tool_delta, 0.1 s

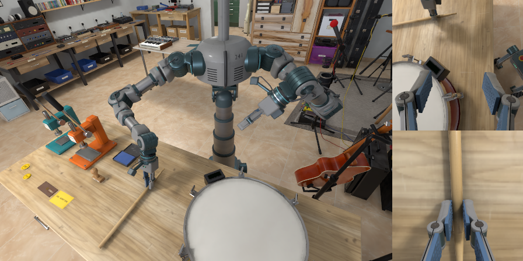R -275 744 552, -14 95 -26, -88 0 48, 13. L 136 447 572, -68 73 11, 47 31 83, 65. Base. Camera 770, -5 63 77, 100 8 0

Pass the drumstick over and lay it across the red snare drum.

R509497465500500498487 L505489508498498501500 B500500500
